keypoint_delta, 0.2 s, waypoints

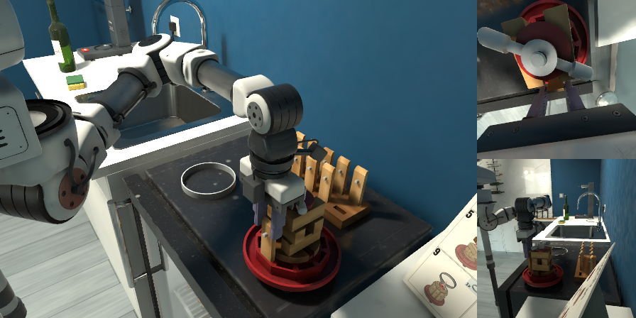R 51 439 469, 0 100 0, 58 0 -82, 34. Base. Camera 568, 0 54 84, 100 0 0

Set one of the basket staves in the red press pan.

R500500500496500505504500495 B500500500
